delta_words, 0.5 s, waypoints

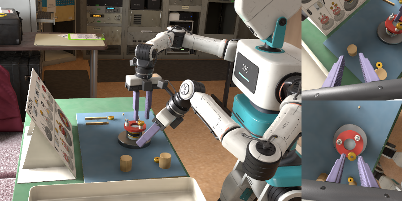R 5 630 1363, 0 100 -1, 93 0 38, 35. L 20 615 1145, -52 82 26, 45 0 89, 41. Base. Camera 766, 3 38 92, 100 -7 0

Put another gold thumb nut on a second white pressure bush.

R right 5 up 21 near 11 tipnear 7 ccw 58 tipleft 1 open 3 L away 1 B499500500
